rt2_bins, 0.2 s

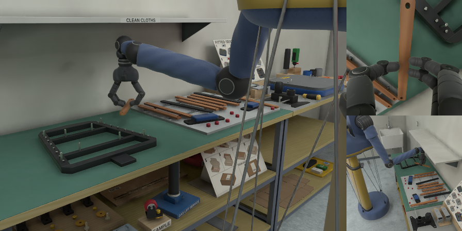R 714 -488 837, 0 -1 -100, 96 28 0, 19, tips 0 -22 159, 15 19 160, -15 19 160. Base. Camera 82 763 1199, 30 -91 -28, -95 -32 0

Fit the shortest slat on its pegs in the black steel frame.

0 147 159 128 128 128 99 249 128 128 128 128 128 128 128 128 128 128 128 128
